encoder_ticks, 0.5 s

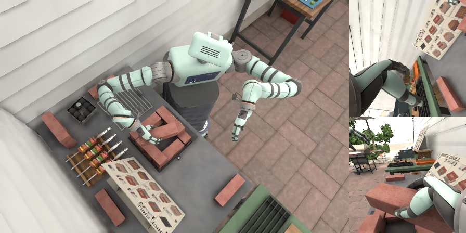R joints -3 75 42 122 138 -76 55, 418 -317 227, -9 74 -66, 99 12 0, 51, tips 12 8 105, 19 71 105, 4 71 105. L joints 110 57 -50 116 91 -93 60, 542 31 350, 51 5 -86, -61 73 -32, 72, tips 13 3 105, 20 -82 105, 6 -82 105. Torso joints 132. Base. Camera 812 -387 1295, -40 15 -91, 23 97 6
2014,2907,2526,3431,3616,1185,2669,51,12,8,105,19,71,105,4,71,105,3296,2699,1482,3370,3080,987,2728,72,13,3,105,20,-82,105,6,-82,105,132,0,0,2048

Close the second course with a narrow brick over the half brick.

2333,2901,2088,3390,3614,1230,2497,36,18,47,93,18,50,102,4,51,100,3300,2700,1483,3372,3083,985,2730,72,12,3,105,20,-82,105,6,-81,105,131,0,0,2048
